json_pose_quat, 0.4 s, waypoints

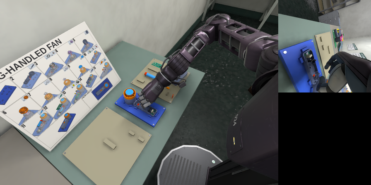R 417 -84 51, 57 -1 -82, 3 100 0, 12, tips 14 22 91, 15 57 91, 5 37 62, -8 34 56, -18 33 50. Base. Camera 278 238 561, 27 -55 -79, -91 -42 -2
{"arm": {"position": [0.417, -0.084, 0.051], "rotation": [0.297, 0.013, 0.955, -0.003], "gripper": 0.012, "thumb": [0.014, 0.022, 0.091], "index": [0.015, 0.057, 0.091], "middle": [0.005, 0.037, 0.062], "ring": [-0.008, 0.034, 0.056], "little": [-0.018, 0.033, 0.050]}, "base": [0.000, 0.000, 0.000]}

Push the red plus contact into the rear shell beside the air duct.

{"arm": {"position": [0.427, -0.089, 0.053], "rotation": [0.407, -0.019, 0.913, 0.012], "index": [0.014, 0.056, 0.092]}}
